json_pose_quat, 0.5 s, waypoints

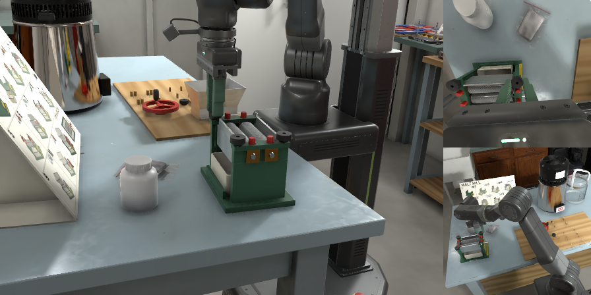R 485 369 974, 1 0 -100, -6 -100 0, 26. Base. Camera 823 1242 1256, -35 -86 -36, -93 37 3
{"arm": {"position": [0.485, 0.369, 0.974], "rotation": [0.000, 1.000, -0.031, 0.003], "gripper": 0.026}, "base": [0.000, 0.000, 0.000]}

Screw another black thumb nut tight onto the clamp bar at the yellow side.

{"arm": {"position": [0.483, 0.369, 0.974], "rotation": [-0.001, 0.839, -0.544, -0.002], "gripper": 0.000}}
